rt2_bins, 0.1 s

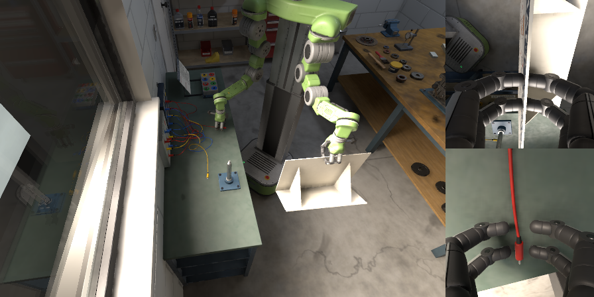R 328 -229 6, 0 1 -100, -88 -47 0, 23, tips 18 -19 130, 18 20 131, -18 19 130, -18 -20 131. L 366 492 293, 0 1 -100, 70 72 1, 0, tips 18 13 129, 18 -2 128, -18 -2 129, -18 13 129. Base. Camera 1230 557 1250, -48 -41 -78, -64 77 -1

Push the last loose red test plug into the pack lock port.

0 128 128 126 128 128 128 208 128 128 128 128 128 128 128 128 128 128 128 128 128 128 128 128 128 128 255 128 128 128 128 128 128 128 128 128 128 128 128 128 128 128
